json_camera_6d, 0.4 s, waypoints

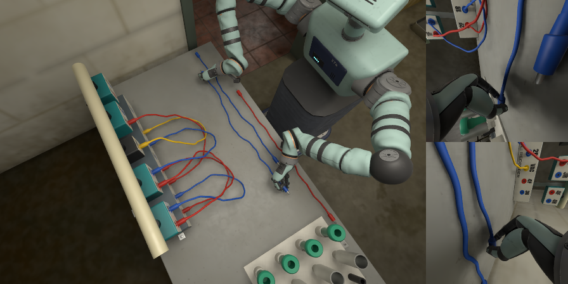R -43 -319 1059, -35 -35 87, -87 48 -15, 3, tips 13 28 104, 14 49 105, 5 37 60. L 277 179 875, 42 78 45, 82 -54 17, 3, tips 13 -27 104, 13 -49 105, 6 -37 58. Base. Camera 912, -2 -34 -94
{"right": {"position": [-0.043, -0.319, 1.059], "rotation": [0.363, 0.807, 0.466, -0.865, 0.478, -0.152], "gripper": 0.003, "thumb": [0.013, 0.028, 0.104], "index": [0.014, 0.049, 0.105], "middle": [0.005, 0.037, 0.060]}, "left": {"position": [0.277, 0.179, 0.875], "rotation": [-0.384, -0.299, 0.874, 0.821, -0.543, 0.175], "gripper": 0.003, "thumb": [0.013, -0.027, 0.104], "index": [0.013, -0.049, 0.105], "middle": [0.006, -0.037, 0.058]}, "base": [0.000, 0.000, 0.000]}

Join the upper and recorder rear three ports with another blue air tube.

{"right": {"position": [-0.038, -0.322, 1.025], "rotation": [0.362, 0.807, 0.467, -0.865, 0.477, -0.153], "gripper": 0.000, "thumb": [0.014, 0.036, 0.101], "index": [0.014, 0.040, 0.102], "middle": [0.005, 0.037, 0.056]}, "left": {"position": [0.271, 0.160, 0.847], "rotation": [-0.384, -0.298, 0.874, 0.821, -0.543, 0.175], "gripper": 0.000, "thumb": [0.014, -0.037, 0.101], "index": [0.015, -0.040, 0.102], "middle": [0.006, -0.037, 0.055]}, "base": [0.000, 0.000, 0.000]}
